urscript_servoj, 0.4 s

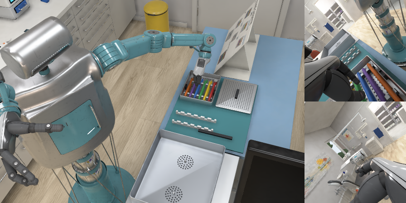R joints 125 38 -66 109 -131 95 -26, 509 -152 705, 83 55 -10, 54 -84 -11, 96, tips 15 -12 123, 21 106 124, 4 106 125. L joints 146 117 -135 48 105 -97 -120, 148 663 71, 1 -1 -100, -50 87 -2, 9, tips 15 -29 124, 15 -64 126, 6 -44 74. Torso joints 386. Base. Camera 947 -158 1233, -55 36 -75, 63 77 -9
servoj([2.1743, 0.6644, -1.1464, 1.9077, -2.2930, 1.6633, -0.4617]) # right
rq_move(0) # right
set_thumb([0.015, -0.012, 0.123]) # right
set_index([0.021, 0.106, 0.124]) # right
set_middle([0.004, 0.106, 0.125]) # right
servoj([2.5480, 2.0417, -2.3635, 0.8322, 1.8382, -1.7001, -2.0928]) # left
rq_move(230) # left
set_thumb([0.015, -0.029, 0.124]) # left
set_index([0.015, -0.064, 0.126]) # left
set_middle([0.006, -0.044, 0.074]) # left
set_torso([0.386])
set_base([0.000, 0.000, 0.0000])

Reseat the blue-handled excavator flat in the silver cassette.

servoj([2.1753, 0.6642, -1.1458, 1.9067, -2.2923, 1.6635, -0.4625]) # right
servoj([2.6611, 2.0465, -2.4740, 0.7390, 1.8095, -1.6820, -2.1580]) # left
set_index([0.015, -0.064, 0.125]) # left
set_middle([0.006, -0.044, 0.075]) # left
set_base([0.000, 0.000, -0.0003])
